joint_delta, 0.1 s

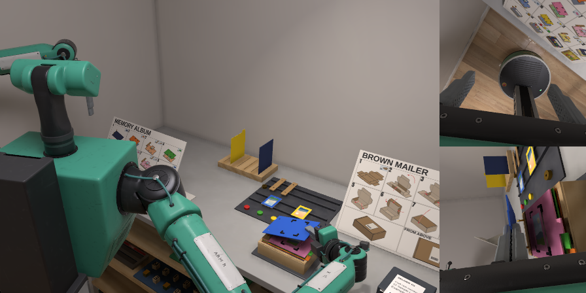R joints 117 138 -119 100 -32 62 -9, 299 -632 125, 83 51 -22, -11 -23 -97, 1. L joints 134 48 -104 114 -56 97 -116, 454 211 394, 0 0 -100, 0 -100 0, 110. Torso joints 597. Base. Camera -703 -574 893, 87 20 -44, 22 -98 0

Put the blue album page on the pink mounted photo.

R503500492496500500493499 B500500500
